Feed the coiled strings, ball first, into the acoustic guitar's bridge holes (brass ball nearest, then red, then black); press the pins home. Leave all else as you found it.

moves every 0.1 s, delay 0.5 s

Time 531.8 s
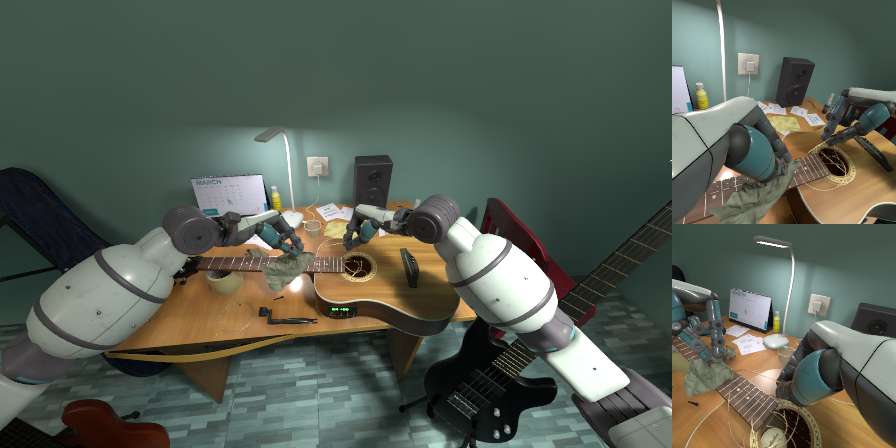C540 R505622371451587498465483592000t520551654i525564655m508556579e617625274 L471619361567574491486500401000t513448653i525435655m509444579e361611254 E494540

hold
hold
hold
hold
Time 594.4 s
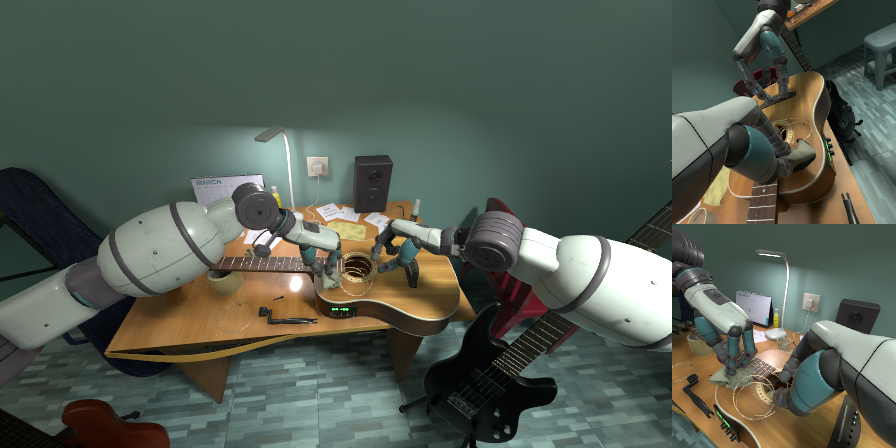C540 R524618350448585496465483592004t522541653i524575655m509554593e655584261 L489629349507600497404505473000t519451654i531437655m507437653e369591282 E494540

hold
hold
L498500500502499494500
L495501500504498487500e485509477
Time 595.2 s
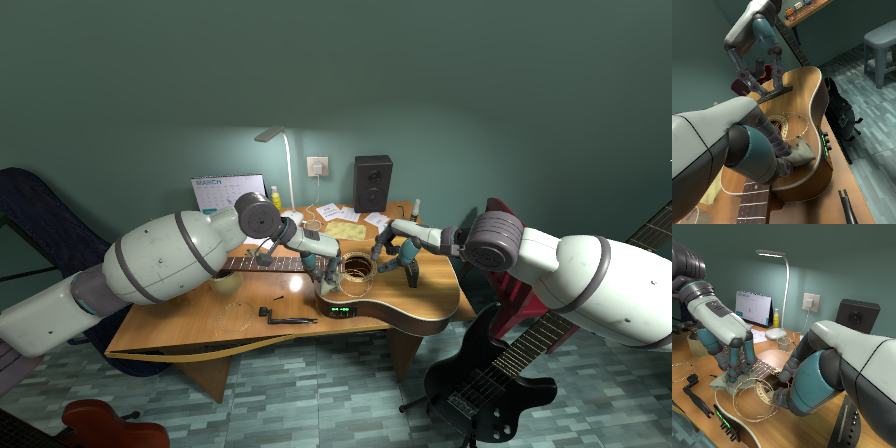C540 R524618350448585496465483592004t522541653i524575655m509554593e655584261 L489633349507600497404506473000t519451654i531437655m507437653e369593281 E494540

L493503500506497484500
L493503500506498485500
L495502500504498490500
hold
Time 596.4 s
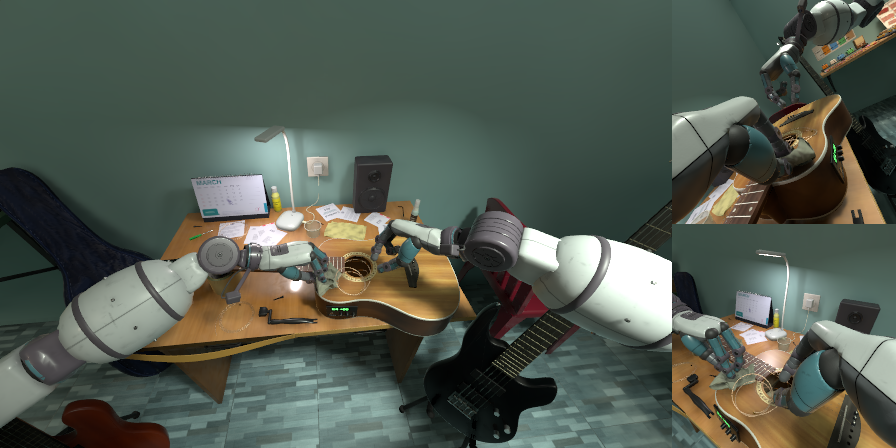C540 R524618350448585496465482592004t522541653i524575655m509554593e655584261 L486634349549586512419550471000t519451654i531437655m507437653e359606257 E494540

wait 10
R488502496499502499500t500503500i500499500
R475503492499505498500
R466504490499507498500t501510498i501492498m500500498e480529516
R467503490499507498500t500501500i500498500m499500500e477529517
R470504491499506498500t500505498i500496499m500500499
R473506492499505498500t500509497i501492498m500500497
R477508495t500497501i500501501m500500501
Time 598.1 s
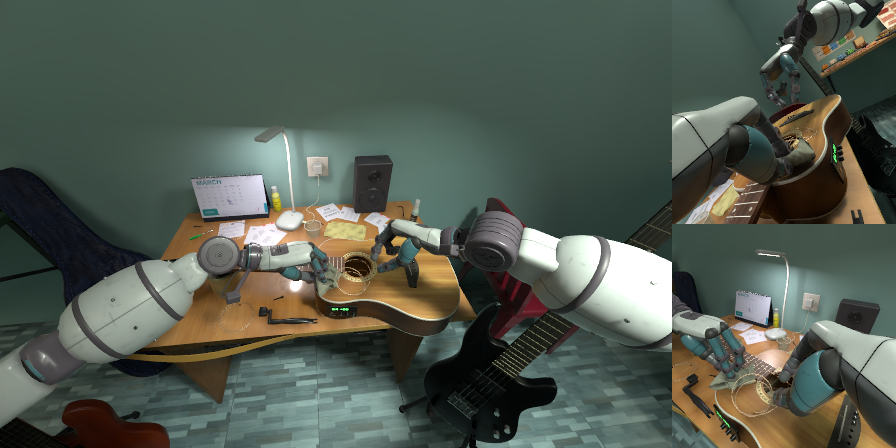C540 R523618350448585496465483592003t521541653i524575655m509554593e654585261 L486634349549586512419550471000t519451654i531437655m507437653e359606257 E494540

R481509497
R485511499
R487510499
R492507499i500501500
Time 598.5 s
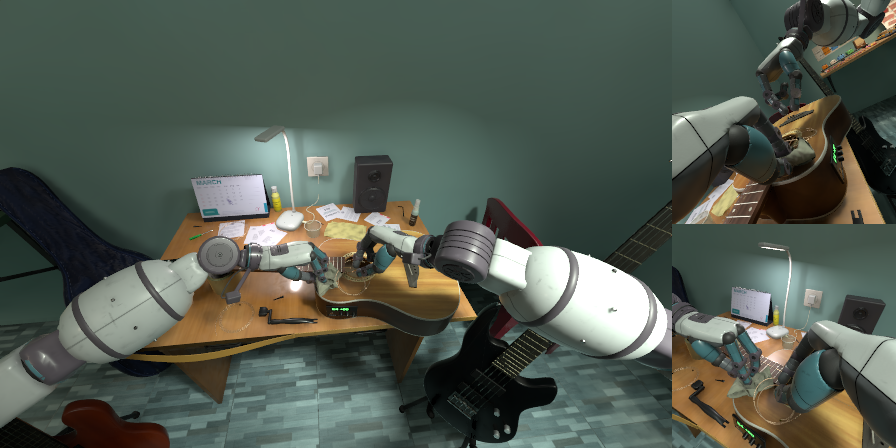C540 R510620346450587499474485595000t522547653i524571654m508554592e646597267 L486634349549586512419550471000t519451654i531437655m507437653e359606257 E494540

R496502500
hold
hold
hold
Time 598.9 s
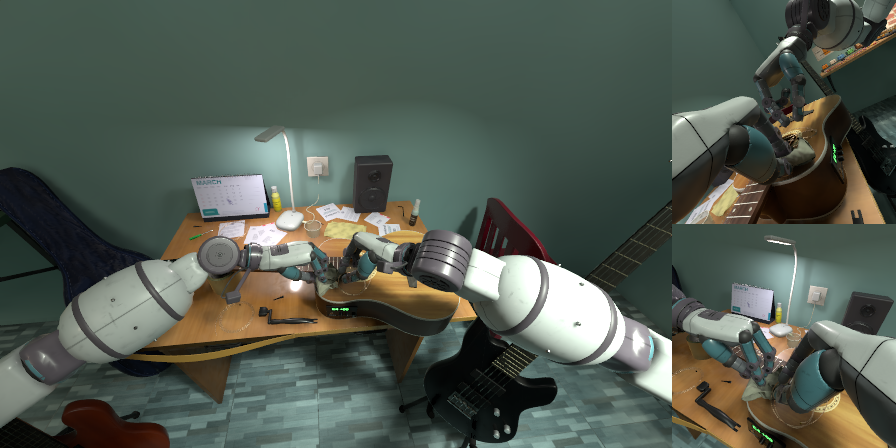C540 R502623344451587500476486596000t522545653i524571655m508554593e638605271 L486634349549586512419550471000t519451654i531437655m507437653e359606257 E494540

R500500500
hold
hold
hold
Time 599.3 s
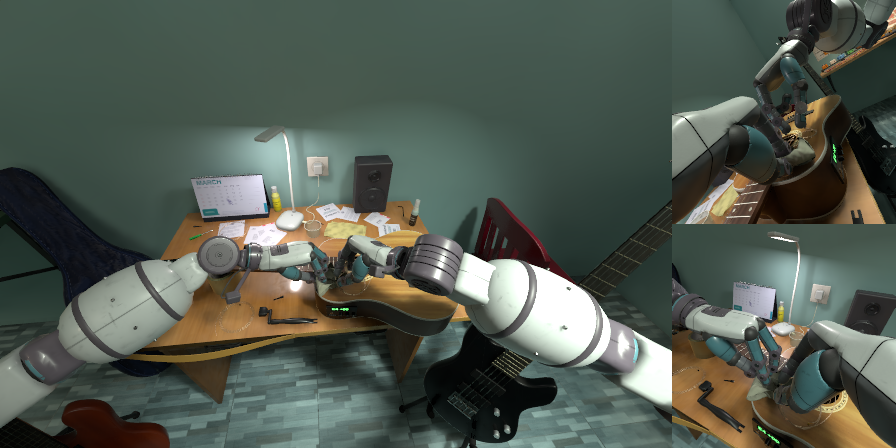C540 R500625344451587500476486596000t522544654i524572655m508554593e636607272 L486634349549586512419550471000t519451654i531437655m507437653e359606257 E494540

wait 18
R498504501
R497508501
R497510501
R499509501
R501509500499500500500
R502509500497500499500
R502509501496499499500
R502508501496499499500
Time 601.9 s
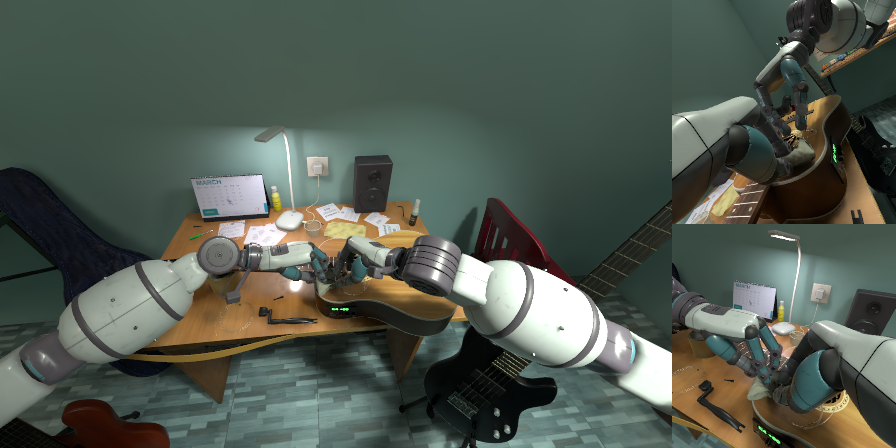C540 R499626344451587500476486596000t522544654i524572655m508554593e636608271 L486634349549586512419550471000t519451654i531437655m507437653e359606257 E494540

R502508501496499499500e502494505
R502508501495499498500e501494506
R502508502495498498500
R502508501495498499500
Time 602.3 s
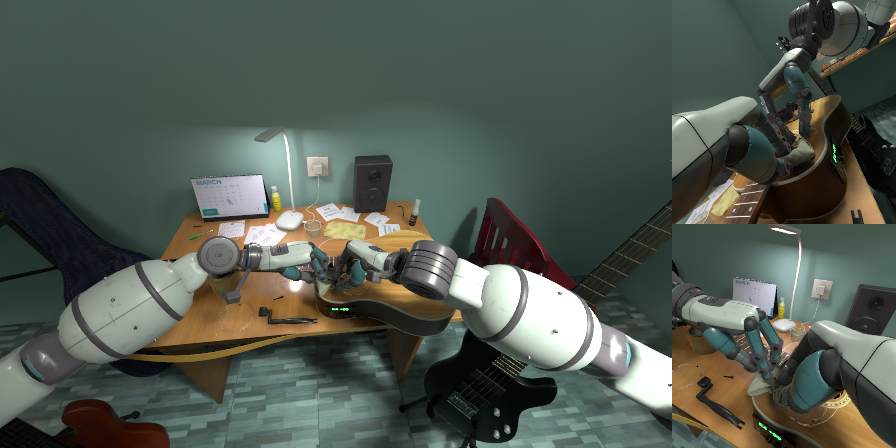C540 R499630344452587499475488596000t522544654i524572655m508554593e635609271 L486634349549586512419550471000t519451654i531437655m507437653e359606257 E494540

hold
R501504500t499499500
hold
Rt497498500
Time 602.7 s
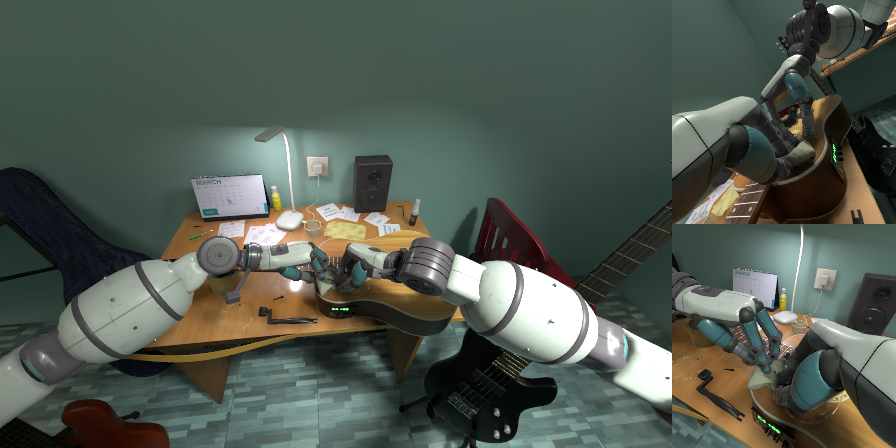C540 R500633344453588494474493596000t522544654i524572655m508554593e635607272 L486634349549586512419550471000t519451653i531437655m507437653e359606257 E494540

hold
Ri499500500
Rt496497500
hold
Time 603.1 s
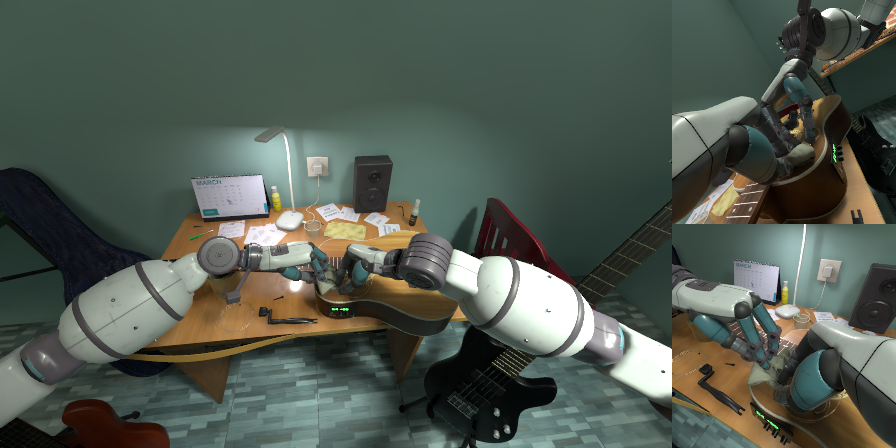C540 R500635345454588488472498596000t523545653i524573655m508554593e635606274 L486634349549586512419550471000t519451654i531437655m507437653e359607257 E494540

Rt495497500
hold
Rt495497501
Rt495497501
Rt494497501
Rt494496501
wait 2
Rt494496500
Rt494495500
Rt493495500
hold
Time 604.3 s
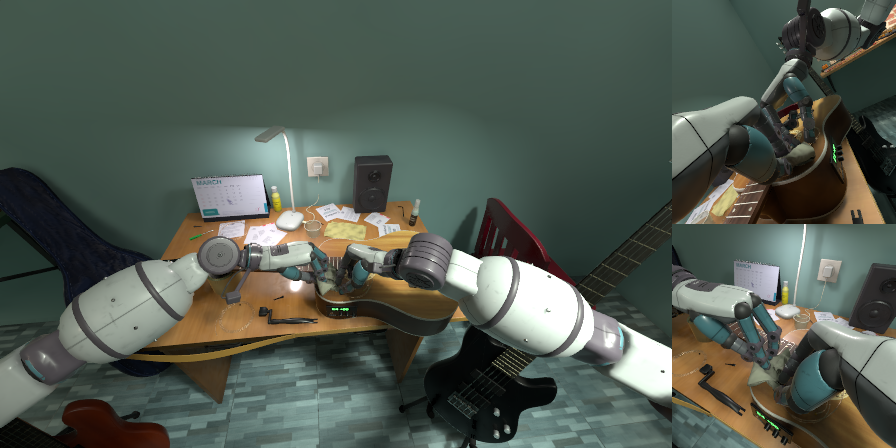C540 R500635345454588488472498596000t522544653i524573655m508554593e635607274 L486634349549586512419550471000t519451654i531437655m507437653e360607257 E494540

R501503500
hold
Rt494495501
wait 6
R501505500t495495501
R501506500
R501508500 L498501500
L495501500
R500509500 L493502500
L493502500
L494502500
L494502500
L494503500
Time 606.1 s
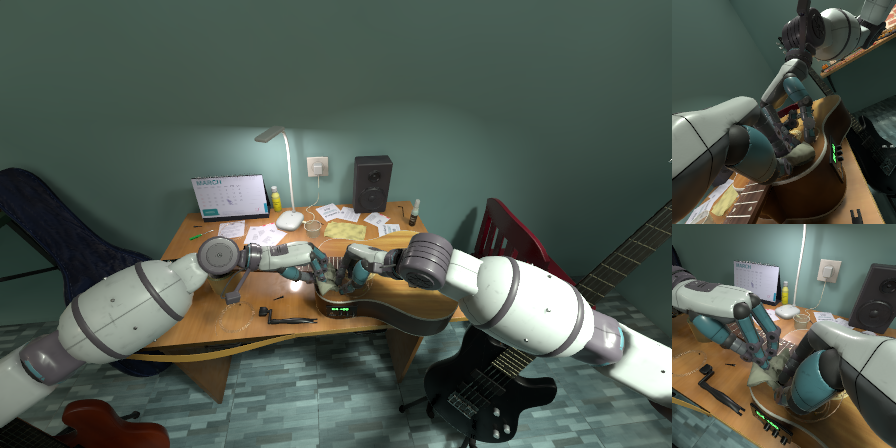C540 R500635345454588488472498596000t522544653i524573655m508554593e635607274 L485634349549586512419550471000t519451654i531437655m507437653e359607257 E494540

L494503500
Rt493494501 L496501501
hold
hold
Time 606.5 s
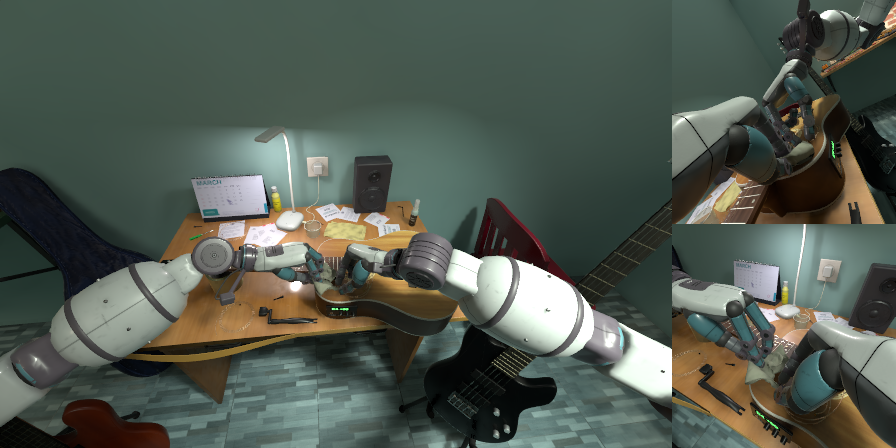C540 R500635345454588488472498596000t522544653i524573655m508554593e635607274 L483634349549586513419550471000t519451653i531437655m507437653e358606255 E494540

hold
hold
hold
Rt493493501 L500501502
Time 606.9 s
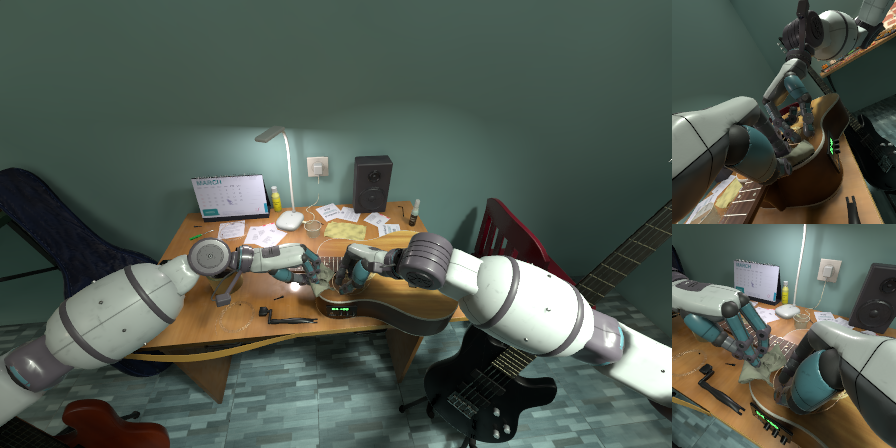C540 R500635345454588488472499596000t522544653i524573655m508554593e635606274 L481635348549586512419550471000t519451654i531437655m507437653e357606254 E494540

hold
hold
hold
hold
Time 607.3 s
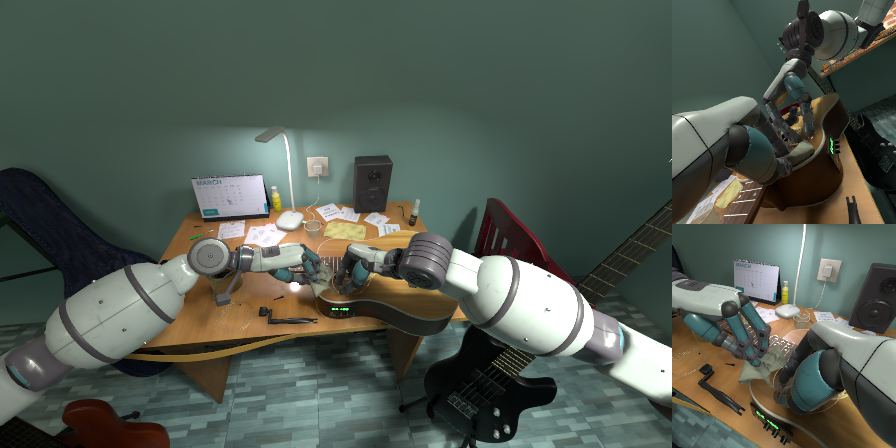C540 R500635345454588488472499596000t522544653i524573655m508554593e635606274 L481635348549586512419550471000t519451654i531437655m507437653e357606254 E494540

Rt492493501
hold
L498501501
L496501502
L495501503e497496500
L495500504
L494500504
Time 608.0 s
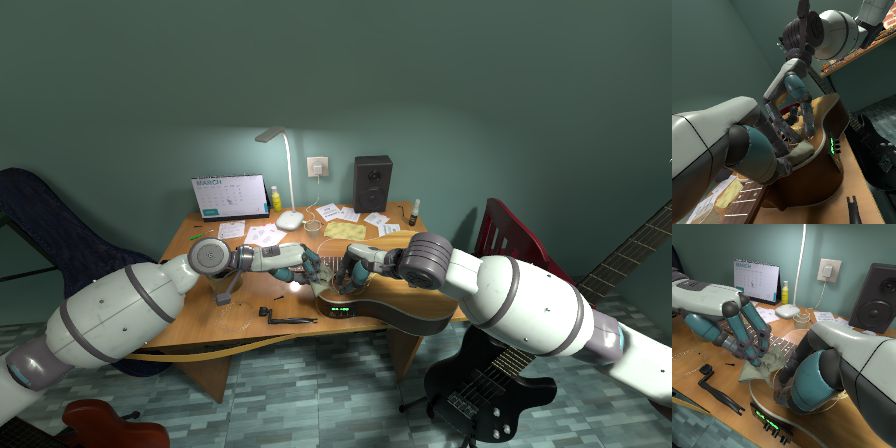C540 R500635345454588488472498596000t522544653i524573655m508554593e635606274 L481635349549586512419550471000t519451654i531437655m507437653e357606254 E494540

L494502503
L496502502
hold
L500500501
